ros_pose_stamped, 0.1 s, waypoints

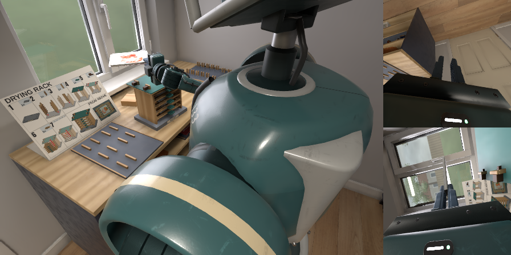R 576 -368 353, 89 -46 0, 0 0 -100, 7. L 403 401 229, 42 0 -91, 45 87 21, 18. Base. Camera -3 295 654, 39 -70 -60, -88 -48 -2
right_pose: {position: {x: 0.5756, y: -0.3677, z: 0.3526}, orientation: {x: -0.365, y: 0.606, z: -0.604, w: 0.368}}
right_gripper: {position: 0.0066}
left_pose: {position: {x: 0.4034, y: 0.4007, z: 0.2290}, orientation: {x: 0.251, y: 0.943, z: 0.055, w: 0.211}}
left_gripper: {position: 0.0181}
base: {forward: 0.0000, left: 0.0000, turn_left: 0.000}

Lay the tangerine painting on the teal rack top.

right_pose: {position: {x: 0.5758, y: -0.3684, z: 0.3530}, orientation: {x: -0.366, y: 0.604, z: -0.602, w: 0.374}}
right_gripper: {position: 0.0000}
left_pose: {position: {x: 0.4033, y: 0.4003, z: 0.2293}, orientation: {x: 0.253, y: 0.943, z: 0.058, w: 0.210}}
base: {forward: -0.0038, left: 0.0200, turn_left: -0.017}
